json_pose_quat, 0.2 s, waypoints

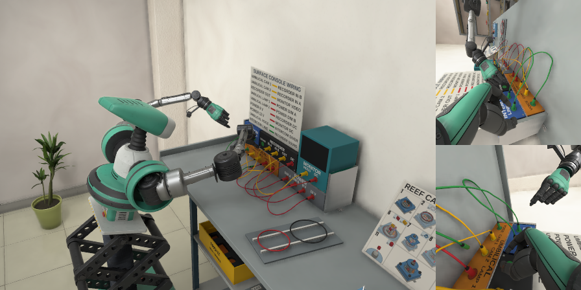R 710 38 126, 71 0 -71, -1 100 -1, 9, tips 15 30 125, 15 64 125, 6 44 73, -10 41 64, -22 39 58. L 658 242 174, 73 -8 -68, 12 99 0, 13, tips 15 -28 125, 15 -68 126, 6 -43 74, -10 -40 66, -21 -39 59. Base. Camera -250 -1397 948, 42 80 -43, 89 -46 0
{"right": {"position": [0.710, 0.038, 0.126], "rotation": [0.382, -0.006, 0.924, -0.002], "gripper": 0.009, "thumb": [0.015, 0.030, 0.125], "index": [0.015, 0.064, 0.125], "middle": [0.006, 0.044, 0.073], "ring": [-0.010, 0.041, 0.064], "little": [-0.022, 0.039, 0.058]}, "left": {"position": [0.658, 0.242, 0.174], "rotation": [0.398, 0.053, 0.916, -0.023], "gripper": 0.013, "thumb": [0.015, -0.028, 0.125], "index": [0.015, -0.068, 0.126], "middle": [0.006, -0.043, 0.074], "ring": [-0.010, -0.040, 0.066], "little": [-0.021, -0.039, 0.059]}, "base": [0.000, 0.000, 0.000]}

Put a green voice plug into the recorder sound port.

{"right": {"position": [0.710, 0.039, 0.126], "rotation": [0.381, -0.006, 0.924, -0.003], "index": [0.016, 0.064, 0.125], "middle": [0.006, 0.044, 0.074], "ring": [-0.010, 0.041, 0.065], "little": [-0.021, 0.039, 0.060]}, "left": {"index": [0.016, -0.067, 0.126], "little": [-0.021, -0.040, 0.059]}}
